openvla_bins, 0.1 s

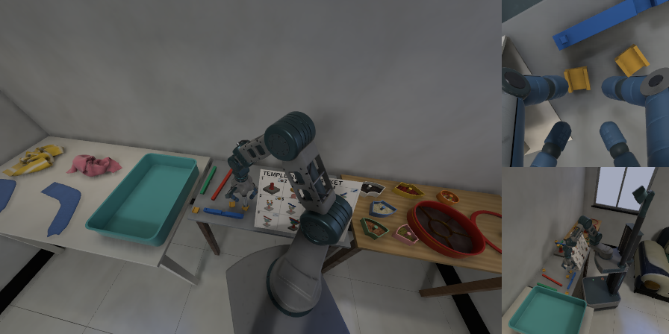R -34 156 845, 4 69 72, -18 -70 69, 53, tips 0 -36 158, 36 0 157, 0 36 158, -35 0 157. Base. Head -15 48. Camera 1552, 0 -67 -74

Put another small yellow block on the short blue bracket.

129 135 132 128 128 128 85 128 128 128 128 128 128 128 128 128 128 128 128 128 128 128 128 128
